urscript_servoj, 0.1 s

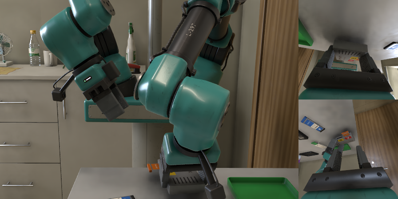R joints -12 39 106 24 32 -95, 577 -77 151, 4 55 -83, -100 8 0, 44. L joints -14 67 69 -5 76 -149, 661 63 39, -49 -9 -87, 17 -99 0, 69. Camera 1297 6 345, -97 -2 -23, -2 100 1
servoj([-0.2014, 0.6724, 1.8521, 0.4244, 0.5661, -1.6568]) # right
rq_move(137) # right
servoj([-0.2379, 1.1703, 1.2020, -0.0938, 1.3312, -2.5924]) # left
rq_move(67) # left

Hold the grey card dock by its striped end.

servoj([-0.2016, 0.6733, 1.8515, 0.4236, 0.5668, -1.6565]) # right
servoj([-0.2297, 1.1888, 1.1927, -0.0897, 1.3240, -2.5917]) # left
rq_move(94) # left
